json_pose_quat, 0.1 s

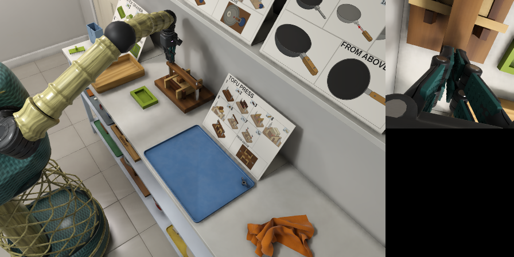R 930 7 164, 0 1 -100, -100 7 0, 3. Base. Camera 69 -1203 1187, 44 52 -73, 76 -65 -1
{"arm": {"position": [0.930, 0.007, 0.164], "rotation": [0.002, -0.681, 0.733, 0.003], "gripper": 0.003}, "base": [0.000, 0.000, 0.000]}

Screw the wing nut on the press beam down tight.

{"arm": {"position": [0.931, 0.006, 0.164], "rotation": [0.002, -0.671, 0.741, 0.003], "gripper": 0.023}}
